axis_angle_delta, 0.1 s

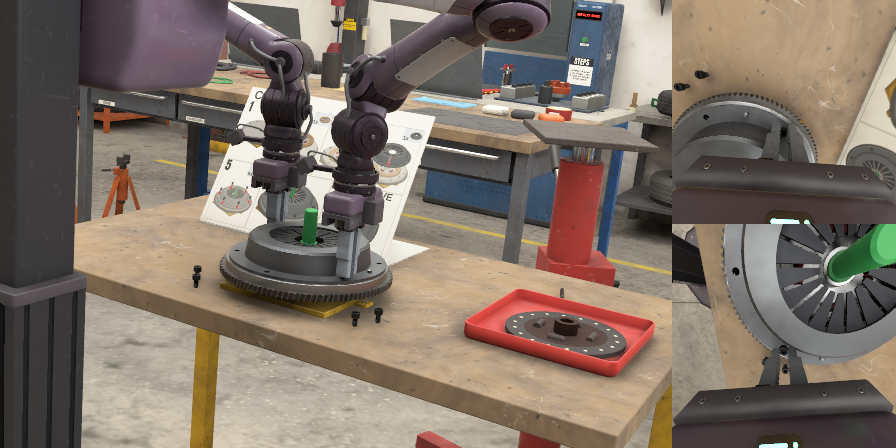R 353 -206 874, 0 0 -100, 99 11 0, 12. L 464 7 875, 0 0 -100, 99 11 0, 11. Base. Camera -868 -918 1296, 83 50 -24, 53 -84 9

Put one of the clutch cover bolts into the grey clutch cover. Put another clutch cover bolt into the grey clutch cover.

right position: -0.2 0.0 0.0; rotation: 0.00 0.00 -1.00 22.5; gripper: 0.0
left position: 0.2 0.0 -0.2; rotation: 0.00 -0.02 -1.00 22.5; gripper: 0.0
base: 0.0 0.0 0.0
